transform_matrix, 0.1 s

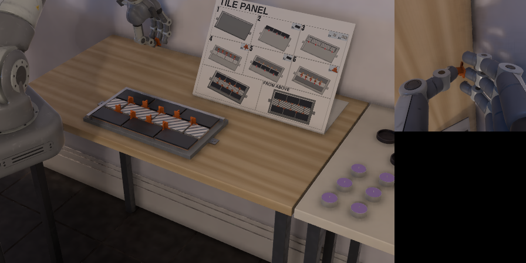R 715 418 64, 38 8 -92, 90 17 39, 9, tips 0 -16 175, 30 12 177, 0 16 178, -30 11 177. Base. Camera -239 -1129 906, 49 67 -56, 80 -60 -2
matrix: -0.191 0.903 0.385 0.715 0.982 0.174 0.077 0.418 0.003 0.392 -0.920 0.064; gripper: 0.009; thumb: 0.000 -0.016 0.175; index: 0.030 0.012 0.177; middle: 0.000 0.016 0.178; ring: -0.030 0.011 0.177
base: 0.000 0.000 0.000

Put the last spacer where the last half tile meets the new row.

matrix: 0.122 0.923 0.365 0.692 0.992 -0.115 -0.042 0.371 0.003 0.367 -0.930 0.091; gripper: 0.000; thumb: 0.000 -0.011 0.173; middle: 0.000 0.011 0.176
